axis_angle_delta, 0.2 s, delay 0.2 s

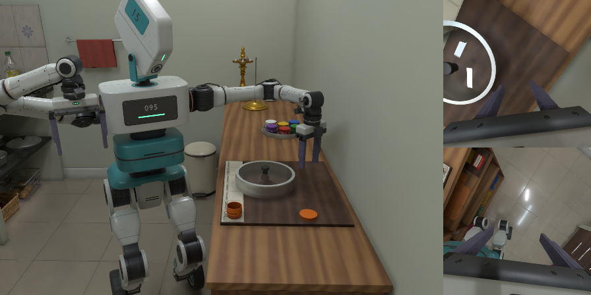R 300 -261 1024, 0 0 -100, 0 -100 0, 128. L 369 565 843, -1 0 -100, -27 96 0, 71. Base. Camera 1535 -286 1491, -86 35 -38, 38 92 -1

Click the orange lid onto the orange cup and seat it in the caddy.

left position: 9.1 -5.5 0.0; rotation: 0.09 -0.98 -0.16 0.4
base: 0.0 0.0 0.0
